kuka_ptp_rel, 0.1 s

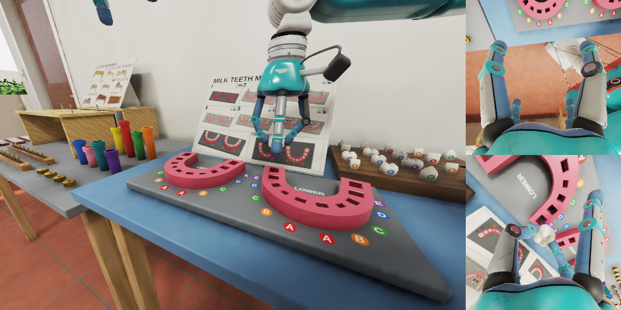R joints 91 56 -73 110 98 -88 12, 433 -168 913, 0 1 -100, 48 88 1, 23, tips 0 -18 123, 82 0 119, 0 19 123, -76 0 121. L joints 118 48 -73 98 -59 98 -11, 391 91 1091, 0 0 -100, 0 -100 0, 126, tips 0 73 123, 73 0 123, 0 -73 123, -73 0 123. Torso joints 348. Base. Head -13 19. Camera 169 -21 980, 92 -21 -33, -22 -97 0

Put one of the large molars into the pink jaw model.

R: PTP_REL {A1 -0.12, A2 -0.01, A3 -0.11, A4 -0.10, A5 -0.35, A6 0.13, A7 -0.11}
R: GRIP(8.9)
